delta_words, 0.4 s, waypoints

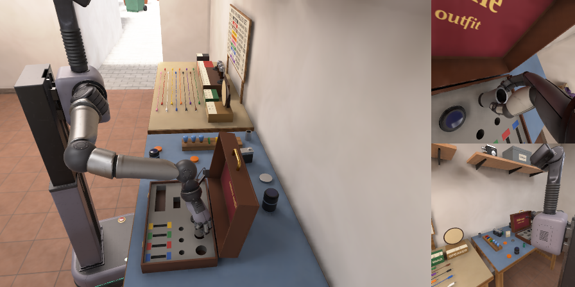R -21 715 586, -11 98 14, 59 18 -79, 27, tips 13 20 104, 20 60 105, 5 59 105, -8 36 46. Base. Camera 803, 2 56 83, 100 -4 0

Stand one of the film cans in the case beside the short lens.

R right 3 down 12 near 1 tipaway 0 close 14t502514496i499492498m500495499r500499501 B500500500
